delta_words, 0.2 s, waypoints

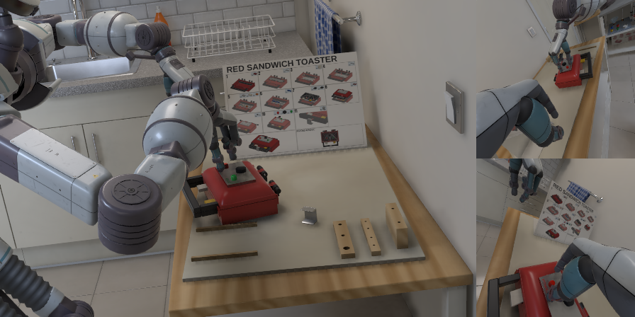R -106 629 1673, 4 100 5, 51 -6 86, 26, tips 19 28 157, 22 95 159, 9 55 90. L -229 575 1961, 0 100 0, -74 0 68, 9, tips 22 -37 153, 23 -79 155, 8 -54 93. Base. Camera 754, -4 35 93, 99 11 0

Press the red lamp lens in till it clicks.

R down 1 tipaway 0 open 49t503461496i500529496m500500502 L right 0 open 1t500500500i500500500m500500499 B500500500
